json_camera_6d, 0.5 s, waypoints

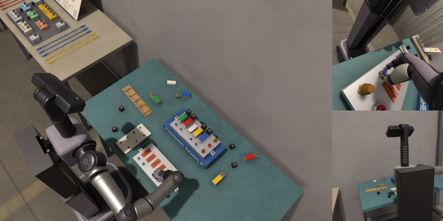R -42 378 1430, -5 51 86, -84 -49 24, 2, tips 14 29 104, 13 50 105, 6 38 53, -8 36 47. Base. Camera 2323, 4 -51 -86
{"arm": {"position": [-0.042, 0.378, 1.430], "rotation": [-0.542, 0.709, -0.451, -0.839, -0.487, 0.242], "gripper": 0.002, "thumb": [0.014, 0.029, 0.104], "index": [0.013, 0.050, 0.105], "middle": [0.006, 0.038, 0.053], "ring": [-0.008, 0.036, 0.047]}, "base": [0.000, 0.000, 0.000]}

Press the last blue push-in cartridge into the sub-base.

{"arm": {"position": [-0.043, 0.386, 1.445], "rotation": [-0.542, 0.709, -0.452, -0.839, -0.487, 0.242], "gripper": 0.000, "thumb": [0.018, 0.056, 0.092], "index": [0.019, 0.024, 0.092], "middle": [0.005, 0.037, 0.054], "ring": [-0.008, 0.035, 0.047]}, "base": [0.000, 0.000, 0.000]}
